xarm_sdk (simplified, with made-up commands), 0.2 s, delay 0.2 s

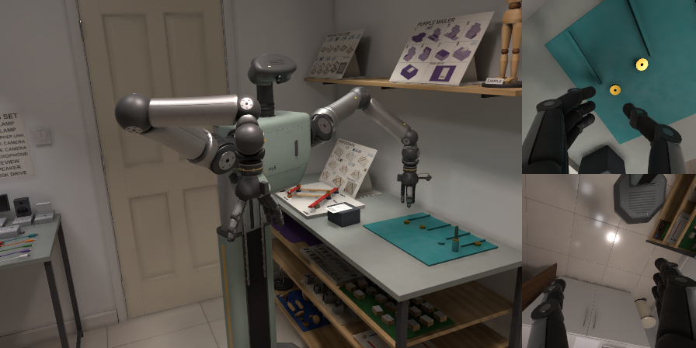R 380 -348 373, 0 0 -100, 0 100 0, 126, tips 0 -75 145, 23 74 147, 0 74 147, -23 74 147. L 213 717 111, 0 -1 -100, 57 -82 1, 40, tips 0 30 145, 23 -28 146, 0 -28 146, -23 -28 146. Base. Camera 1174 -989 800, -73 62 -27, 66 75 -5
right.set_servo_cartesian([380.1, -348.1, 373.0, -179.8, -0.1, -180.0])
right.set_gripper_position(850)
right.move_thumb(0.0, -75.3, 145.1)
right.move_index(23.0, 73.6, 146.7)
right.move_middle(0.0, 73.6, 146.7)
right.move_ring(-23.0, 73.6, 146.7)
left.set_servo_cartesian([212.9, 716.8, 111.5, 179.7, 0.2, 34.7])
left.set_gripper_position(269)
left.move_thumb(0.0, 29.8, 144.8)
left.move_index(23.0, -28.1, 146.5)
left.move_middle(0.0, -27.8, 146.3)
left.move_ring(-23.0, -28.2, 146.3)
base.move(0.0, 0.0, 0.0)

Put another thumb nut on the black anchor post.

right.set_servo_cartesian([377.8, -345.9, 374.4, -179.6, 0.0, -180.0])
left.set_servo_cartesian([211.0, 718.6, 110.4, 179.5, 0.1, 34.8])
left.set_gripper_position(270)
left.move_thumb(0.0, 30.0, 144.7)
left.move_index(23.0, -27.5, 146.4)
left.move_middle(0.0, -27.9, 146.2)
left.move_ring(-23.0, -28.3, 146.2)
base.move(-0.8, 0.4, 0.1)
